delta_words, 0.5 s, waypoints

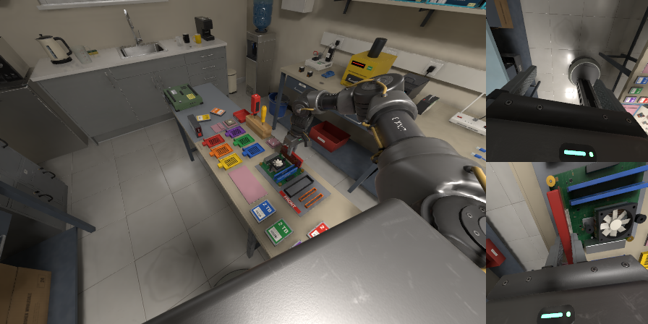R 253 614 587, 0 100 0, -84 1 -55, 17. L -549 261 158, 0 100 0, 92 0 39, 110. Base. Camera 699, 0 76 65, 100 0 0

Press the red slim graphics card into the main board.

R down 2 tipaway 0 close 17 L right 1 away 5 tipaway 0 B500500500
